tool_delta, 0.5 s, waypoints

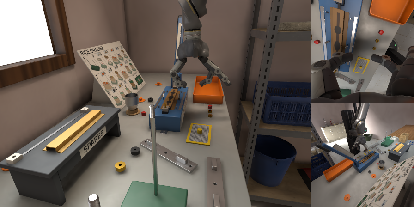R 139 233 713, 4 100 0, 100 -4 -4, 48, tips 0 -37 158, 30 124 157, 0 35 160, -30 124 157. Base. Camera 356, -2 39 92, 100 4 0

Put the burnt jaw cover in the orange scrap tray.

R531420511505499523501t500500500i500500500m500500500r500499501 B500500500
